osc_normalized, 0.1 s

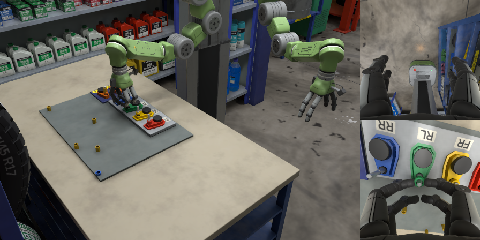R 124 -565 65, 0 0 -100, 94 34 0, 15, tips 18 -16 131, 18 15 131, -18 9 129, -18 -9 129. L 601 57 76, 0 0 -100, 0 -100 0, 126, tips 18 74 147, 18 -74 147, -18 -74 147, -18 74 147. Base. Camera 1335 -1005 826, -72 42 -55, 51 86 -1

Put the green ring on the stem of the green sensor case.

[0.000, 0.000, -0.031, 0.000, 0.000, 0.000, 1.00, 0.000, 0.000, 0.000, 0.000, 0.000, 0.000, 0.000, 0.000, 0.000, 0.000, 0.000, 0.000, 0.000, 0.000, 0.000, 0.000, 0.000, 0.000, -1.00, 0.000, 0.000, 0.000, 0.000, 0.000, 0.000, 0.000, 0.000, 0.000, 0.000, 0.000, 0.000, 0.000, 0.000, 0.000]
